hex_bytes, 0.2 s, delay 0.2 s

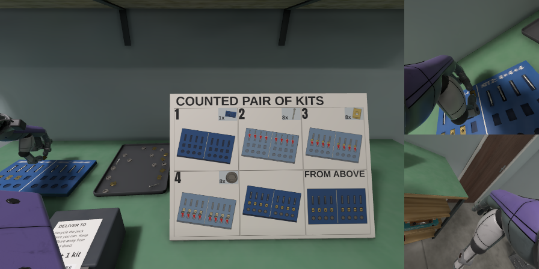R 424 129 -230, 12 98 13, 69 -18 70, 96, tips 15 -12 123, 21 106 124, 4 106 125, -13 107 122. L -473 319 476, 0 100 4, 12 4 -99, 4, tips 18 -33 106, 19 -59 108, 7 -45 64, -10 -42 57. Base. Head 45 27. Camera 369, 0 45 89, 100 0 0

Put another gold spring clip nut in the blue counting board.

8008008008008008000008008008008008008008008008008008008007C885F8428027EF851FFF800800800800800800800800800800800800800800800800800
